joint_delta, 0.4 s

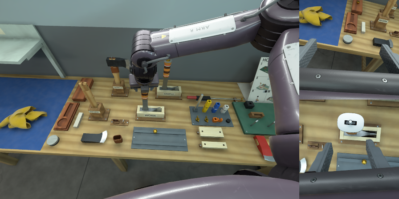R joints 110 24 -115 102 -67 -9 -6, 549 -85 295, 41 -5 -91, -12 -99 -1, 57. L joints 36 128 -115 110 52 35 -88, 264 542 304, 88 -24 -42, -22 -97 10, 110. Torso joints 816. Base. Head -13 52. Camera 127 -14 760, 60 -14 -79, -22 -97 0

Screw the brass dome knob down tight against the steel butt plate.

R476554463560589489330486 L500500501500499500501500 B500500500
